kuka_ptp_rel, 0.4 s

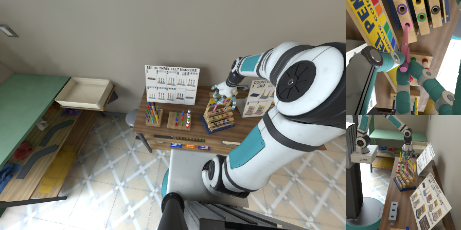R joints 9 7 120 5 50 -142, 496 -50 260, 5 6 -100, -65 76 1, 7, tips 0 -12 146, 89 -29 145, 7 10 146, -6 9 146, -91 -30 144. Torso joints 693. Base. Camera 9 194 844, 51 5 -86, 10 -99 0

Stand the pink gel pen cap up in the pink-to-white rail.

PTP_REL {A1 -0.06, A2 1.11, A3 0.34, A4 0.00, A5 -1.21, A6 -0.01}
GRIP(0.0)
